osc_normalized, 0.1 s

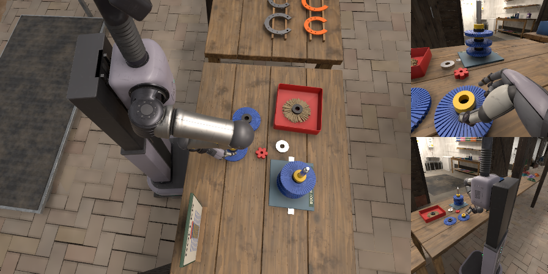R 309 -122 60, 60 44 -67, 59 -80 0, 43, tips 13 1 104, 12 77 106, 5 36 62, -9 34 55. Base. Camera 282 -510 1141, -6 38 -92, 100 -3 -8

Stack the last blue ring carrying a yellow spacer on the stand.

[0.029, 0.028, -0.063, 0.000, 0.000, 0.000, -0.08, 0.000, 0.000, 0.000, 0.000, 0.000, 0.000, 0.000, 0.000, 0.000, 0.000, 0.000, 0.000, 0.000, 0.000, 0.000]
